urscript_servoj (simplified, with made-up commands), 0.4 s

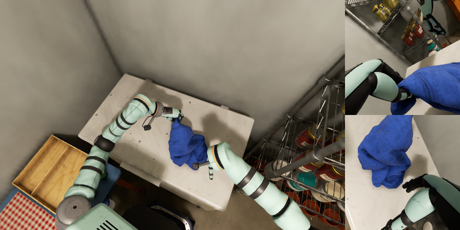R joints 107 66 -74 112 -111 101 -162, 449 -133 213, -40 -15 -91, 84 33 -43, 81, tips 13 -10 103, 18 89 104, 3 90 105. L joints 69 36 -18 94 102 -96 20, 580 68 229, 13 -22 -97, -48 84 -26, 0, tips 12 -30 105, 17 -42 105, 4 -41 106. Torso joints 197. Base. Camera 262 -120 966, 40 27 -88, 42 -90 -8
right: servoj([1.8743, 1.1478, -1.2987, 1.9608, -1.9447, 1.7591, -2.8225])
right: rq_move(0)
right: set_thumb([0.013, -0.010, 0.103])
right: set_index([0.018, 0.089, 0.104])
right: set_middle([0.003, 0.090, 0.105])
left: servoj([1.2035, 0.6285, -0.3162, 1.6408, 1.7752, -1.6742, 0.3433])
left: rq_move(255)
left: set_thumb([0.012, -0.030, 0.105])
left: set_index([0.017, -0.042, 0.105])
left: set_middle([0.004, -0.041, 0.106])
set_torso([0.197])
set_base([0.000, 0.000, 0.0000])

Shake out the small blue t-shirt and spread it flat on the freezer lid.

right: servoj([1.8515, 1.2244, -1.2436, 2.0546, -1.9736, 1.6711, -2.7898])
left: servoj([1.2508, 0.6804, -0.2476, 1.6658, 1.8304, -1.7057, 0.4155])
left: rq_move(254)
left: set_thumb([0.015, -0.055, 0.095])
left: set_index([0.016, -0.026, 0.098])
left: set_middle([0.004, -0.034, 0.102])
set_torso([0.196])
set_base([0.000, 0.000, -0.0002])
